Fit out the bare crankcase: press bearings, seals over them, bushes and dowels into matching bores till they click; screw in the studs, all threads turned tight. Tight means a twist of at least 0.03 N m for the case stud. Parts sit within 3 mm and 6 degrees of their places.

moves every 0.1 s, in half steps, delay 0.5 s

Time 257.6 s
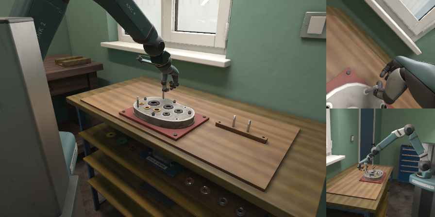C524 R511576467500600500565500576004t516533606i518562607m506544574e448473387

R516498530t500501500
R496500514t499501500
R484500495500498500500
R477500482
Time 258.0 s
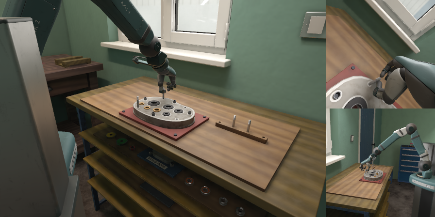C524 R509576463500600500565500576006t518532607i518562607m506544574e447471385

R477500474
R475500470
R489500479500502500500
R515500493500504500500t504497501
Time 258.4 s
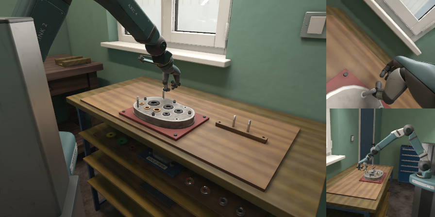C524 R513576469500600500565500576006t517532607i518562607m506544574e450474389

R532500513t504498500
R533500529
R518500528500498500500t500501500
R496500514t499501500
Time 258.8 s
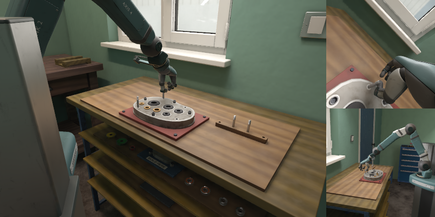C524 R508576464500600500564500577003t515534606i518562607m506544574e447471385

R484500497t499501500
R477500482
R475500475
R475500470
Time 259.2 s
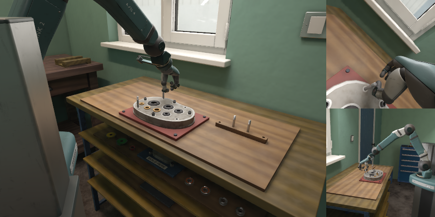C524 R513576467500600500566500575006t519531606i518562607m506544574e449473388

R489500479t503498501
R515498493499502498500t504497501
R532498513
R531502530t503499500
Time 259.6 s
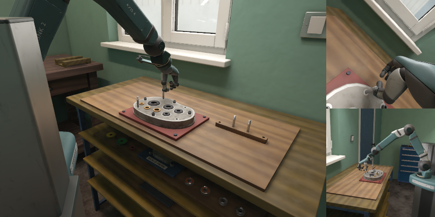C524 R511576467500600500565500576004t516533606i518562607m506544574e448473387

R516500530500500500500t500501500
R499500515500498500500t499501500
R484498497
R477500482
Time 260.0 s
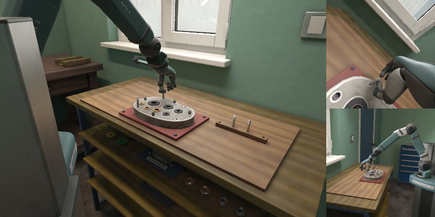C524 R509576463500600500565500576006t517532607i518562607m506544574e447471385

R474500473
R475500470t502499500
R490500478t503498500
R515500493500504500500t504497500
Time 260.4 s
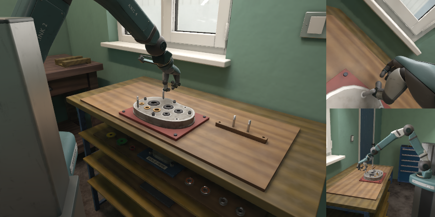C524 R513576469500600500565500576006t517532607i518562607m506544574e450474389

R532498513t504498500
R531500530500500500500
R516500528t500500501
R496500514500498500500t499501500
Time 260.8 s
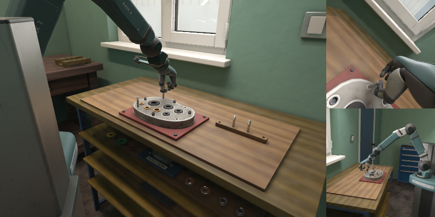C524 R508576464500600500565500576003t515535606i518562607m506544574e447471385

R484500497500498500500t499501500
R477500482
R477500474
R475500470
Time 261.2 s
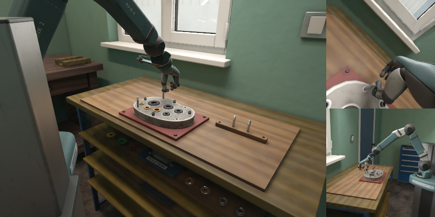C524 R513576467500600500566500576006t519532606i518562607m506544574e449473388

R490500476t504498501
R514498491500504500500
R532500513t504498501
R533502529500500500500
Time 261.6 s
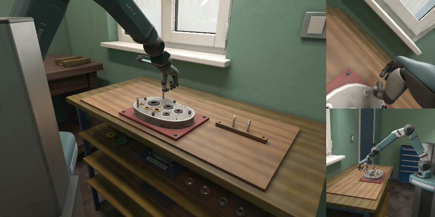C524 R511576467500600500565500576004t516533606i518562607m506544574e448473387

R518500528t500500499
R496498514500498500500t499501499
R484498497500498500500t499501499
R477500482t500501500
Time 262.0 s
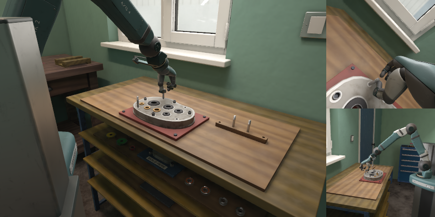C524 R509576463500600500565500576006t518532607i518562607m506544574e447471385

R475500475
R475500470
R477500476t503497501
R479498488500498500500t503495502
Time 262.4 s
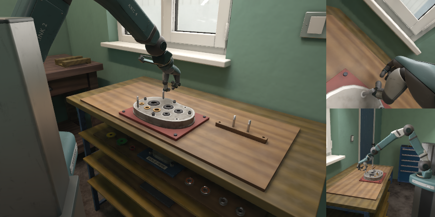C524 R513576468500600500565500576006t518532606i518562607m506544574e450474389

R485496499t504495502
hold
Rt500501500
hold
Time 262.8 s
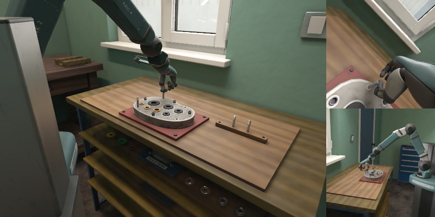C524 R509576464500600500565500576002t515536605i518562607m506544574e447471385

R500500500
Rt499505499i500495500
hold
hold
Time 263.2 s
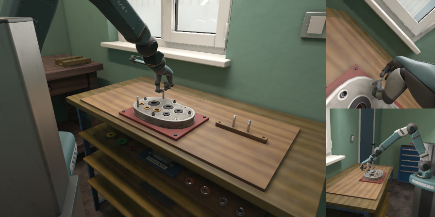C524 R505576463500600500564500577007t519531607i518562607m506544574e445470384

Rt500498500i501495500
Ri500495500
hold
Ri500499500
